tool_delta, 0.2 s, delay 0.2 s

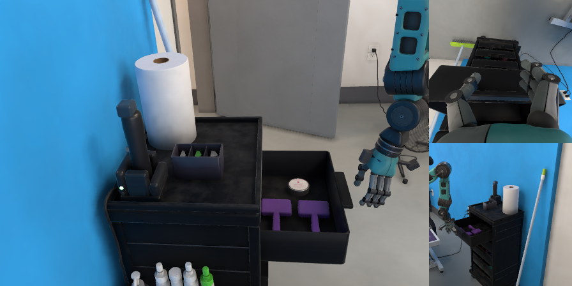R 337 632 758, -30 95 -2, 6 0 -100, 66, tips 0 -41 122, 19 39 123, 0 39 123, -19 39 123. Camera 1380, -4 52 85, 100 7 0

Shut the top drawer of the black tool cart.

R480496507500499500501t500500499i500500500m500500500r500500500
